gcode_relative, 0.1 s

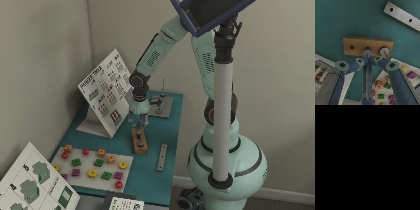R 313 34 108, 1 0 -100, -15 99 0, 1, tips 0 -8 146, 8 5 146, -7 4 146. Base. Camera -152 996 978, 30 -76 -58, -92 -39 4

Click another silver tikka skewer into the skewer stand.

G91 G1 X0.5 Y-9.0 Z7.3 A0.0 B-0.1 C-0.7 S0.0
